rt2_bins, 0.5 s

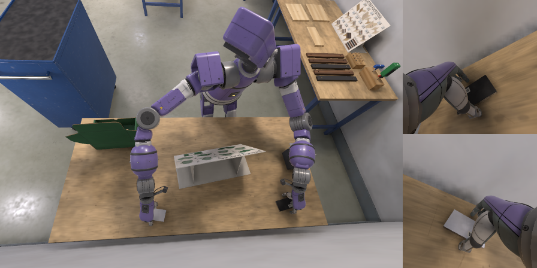R 538 -552 14, 3 8 -100, 92 -38 0, 51, tips 15 3 124, 15 93 126, 6 44 74, -10 40 66. L 662 152 16, 0 0 -100, -100 -1 0, 52, tips 15 -2 124, 15 -93 126, 6 -44 74, -10 -40 66. Base. Camera 625 -408 1039, -41 18 -89, 25 97 8

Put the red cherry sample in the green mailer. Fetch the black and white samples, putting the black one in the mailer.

0 128 128 116 128 129 128 159 128 135 116 128 122 120 128 128 128 128 128 128 129 128 116 128 128 128 157 128 121 117 129 135 119 128 128 128 128 128 128 128 128 128
